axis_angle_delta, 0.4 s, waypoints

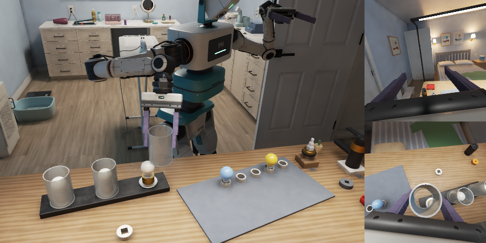R 271 -574 220, 22 -35 -91, -85 -53 -1, 80. L 424 203 536, 84 -54 -7, -53 -84 3, 128. Base. Camera 800 -1173 735, -52 71 -48, 80 60 2

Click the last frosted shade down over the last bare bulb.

right position: -5.8 -0.9 -1.5; rotation: 0.04 0.05 -1.00 6.4; gripper: 7.0
left position: 0.0 0.0 0.0
base: 0.0 0.0 0.0
